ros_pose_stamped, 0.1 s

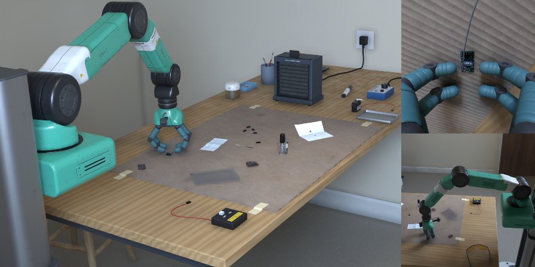R 645 123 2, 0 0 -100, -47 88 0, 27, tips 18 -22 131, 18 22 131, -18 22 131, -18 -22 131. Camera -916 -1122 752, 77 55 -33, 57 -82 -4
pose: {position: {x: 0.6454, y: 0.1233, z: 0.0021}, orientation: {x: 0.241, y: -0.970, z: 0.001, w: 0.000}}
gripper: {position: 0.0275}
thumb: {thumb_x: 0.0184, thumb_y: -0.0217, thumb_z: 0.1307}
index: {index_x: 0.0184, index_y: 0.0218, index_z: 0.1307}
middle: {middle_x: -0.0184, middle_y: 0.0218, middle_z: 0.1307}
ring: {ring_x: -0.0184, ring_y: -0.0217, ring_z: 0.1308}

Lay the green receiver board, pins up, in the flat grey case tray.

pose: {position: {x: 0.6454, y: 0.1233, z: -0.0019}, orientation: {x: 0.242, y: -0.970, z: 0.000, w: -0.001}}
thumb: {thumb_x: 0.0184, thumb_y: -0.0221, thumb_z: 0.1304}
index: {index_x: 0.0184, index_y: 0.0221, index_z: 0.1308}
middle: {middle_x: -0.0184, middle_y: 0.0221, middle_z: 0.1308}
ring: {ring_x: -0.0184, ring_y: -0.0220, ring_z: 0.1309}
